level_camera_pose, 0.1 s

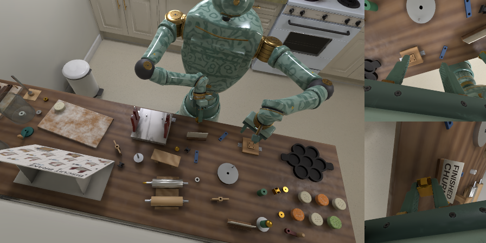R 167 959 554, 7 79 -61, 31 -60 -74, 25. L 353 768 369, 0 100 1, -73 -1 68, 60. Base. Camera 1014, 7 87 48, 100 -8 0
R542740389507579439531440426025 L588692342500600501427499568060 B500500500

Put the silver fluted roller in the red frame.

R540740389512573433501433426015
